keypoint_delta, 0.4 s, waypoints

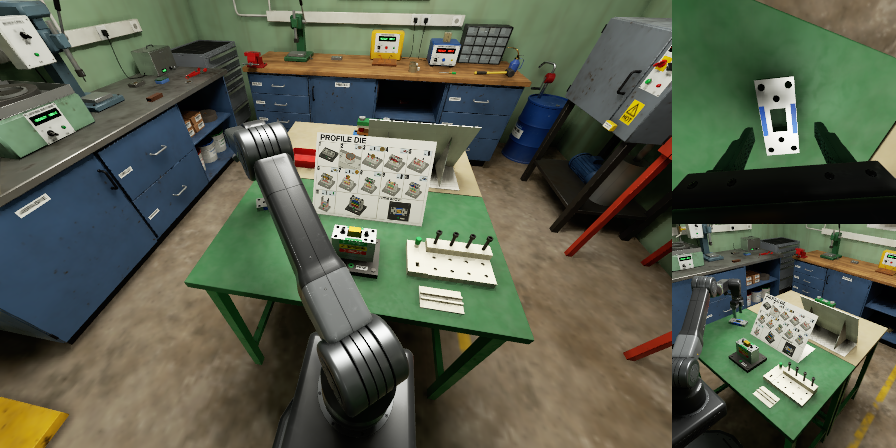R -258 602 807, 1 100 0, -24 1 97, 76. Base. Camera 1538, 0 70 71, 100 0 0

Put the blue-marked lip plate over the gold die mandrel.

R505559491501500502498499501 B500500500
